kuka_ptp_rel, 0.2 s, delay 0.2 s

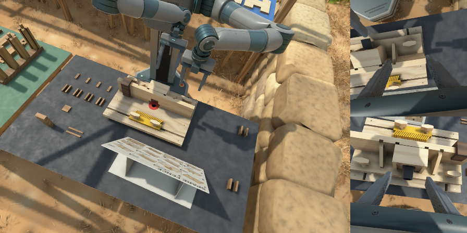R joints 113 -7 -99 127 -100 95 -37, 433 84 995, 56 -10 -82, -17 -98 0, 80. L joints 108 44 -91 111 -74 96 -123, 545 220 1060, -1 0 -100, 19 98 0, 80. Torso joints 659. Base. Camera 1116 159 1748, -49 3 -87, -18 98 13

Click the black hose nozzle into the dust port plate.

R: PTP_REL {A1 0.47, A2 0.23, A3 0.68, A4 -0.19, A5 0.69, A6 0.23, A7 -0.46}
